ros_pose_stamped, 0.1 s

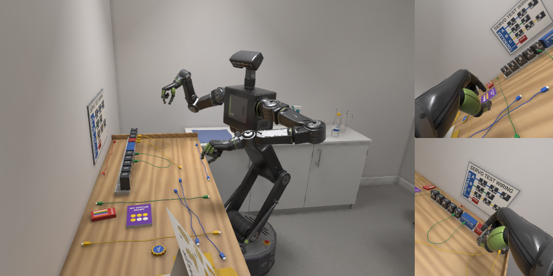R 370 -375 332, 26 22 -94, 96 -16 23, 7, tips 15 31 125, 15 63 126, 7 43 74, -10 40 66, -21 39 60. L 474 237 199, 52 -22 -83, -74 37 -56, 13, tips 15 -27 124, 15 -67 125, 6 -43 74, -10 -40 66, -22 -39 59. Base. Camera 1199 1289 781, -53 -77 -35, -83 56 3
right_pose: {position: {x: 0.3702, y: -0.3754, z: 0.3317}, orientation: {x: 0.743, y: 0.647, z: 0.173, w: 0.002}}
right_gripper: {position: 0.0070}
right_thumb: {thumb_x: 0.0148, thumb_y: 0.0311, thumb_z: 0.1248}
right_index: {index_x: 0.0154, index_y: 0.0627, index_z: 0.1256}
right_middle: {middle_x: 0.0066, middle_y: 0.0434, middle_z: 0.0737}
right_ring: {ring_x: -0.0098, ring_y: 0.0404, ring_z: 0.0661}
right_little: {little_x: -0.0210, little_y: 0.0387, little_z: 0.0601}
left_pose: {position: {x: 0.4740, y: 0.2370, z: 0.1993}, orientation: {x: -0.506, y: 0.811, z: -0.241, w: 0.168}}
left_gripper: {position: 0.0130}
left_thumb: {thumb_x: 0.0153, thumb_y: -0.0270, thumb_z: 0.1239}
left_index: {index_x: 0.0154, index_y: -0.0665, index_z: 0.1254}
left_middle: {middle_x: 0.0063, middle_y: -0.0433, middle_z: 0.0740}
left_ring: {ring_x: -0.0099, ring_y: -0.0404, ring_z: 0.0658}
left_little: {little_x: -0.0216, little_y: -0.0390, little_z: 0.0592}
base: {forward: 0.0000, left: 0.0000, turn_left: 0.000}

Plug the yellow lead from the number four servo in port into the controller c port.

right_pose: {position: {x: 0.3697, y: -0.3745, z: 0.3321}, orientation: {x: 0.743, y: 0.647, z: 0.171, w: 0.002}}
right_gripper: {position: 0.0071}
right_thumb: {thumb_x: 0.0150, thumb_y: 0.0311, thumb_z: 0.1248}
right_index: {index_x: 0.0152, index_y: 0.0627, index_z: 0.1256}
right_middle: {middle_x: 0.0066, middle_y: 0.0436, middle_z: 0.0734}
right_ring: {ring_x: -0.0099, ring_y: 0.0405, ring_z: 0.0662}
right_little: {little_x: -0.0211, little_y: 0.0391, little_z: 0.0597}
left_pose: {position: {x: 0.4736, y: 0.2378, z: 0.1994}, orientation: {x: -0.506, y: 0.811, z: -0.242, w: 0.168}}
left_gripper: {position: 0.0133}
left_thumb: {thumb_x: 0.0154, thumb_y: -0.0267, thumb_z: 0.1239}
left_index: {index_x: 0.0152, index_y: -0.0668, index_z: 0.1254}
left_middle: {middle_x: 0.0060, middle_y: -0.0440, middle_z: 0.0738}
left_ring: {ring_x: -0.0099, ring_y: -0.0402, ring_z: 0.0649}
left_little: {little_x: -0.0214, little_y: -0.0390, little_z: 0.0593}
base: {forward: -0.0037, left: -0.0057, turn_left: -0.051}
